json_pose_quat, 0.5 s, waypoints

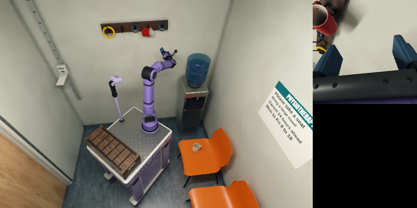R 782 166 1521, 48 85 22, 71 -23 -66, 94. Camera -532 -802 2479, 52 43 -74, 63 -78 -2
{"arm": {"position": [0.782, 0.166, 1.521], "rotation": [0.615, -0.615, -0.095, -0.484], "gripper": 0.094}}

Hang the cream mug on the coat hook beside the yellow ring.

{"arm": {"position": [0.833, 0.033, 1.375], "rotation": [0.459, -0.711, -0.058, -0.530]}}
